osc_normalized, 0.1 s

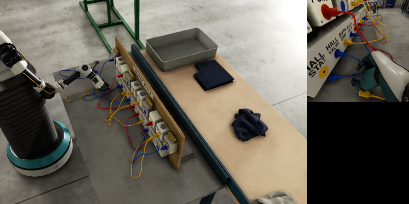R 523 -458 43, 61 -21 -77, -32 -95 0, 15, tips 15 26 125, 15 68 125, 7 44 75, -10 41 66, -21 39 59. Base. Camera -304 -1784 1506, 49 49 -72, 74 -67 4

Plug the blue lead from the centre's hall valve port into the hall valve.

[0.043, -0.006, 0.001, -0.001, 0.005, 0.076, 0.69, 0.000, 0.000, 0.000, 0.000, 0.000, 0.000, 0.000, 0.000, 0.000, 0.000, 0.000, 0.000, 0.000, 0.000, 0.000, 0.000, 0.000, 0.000]
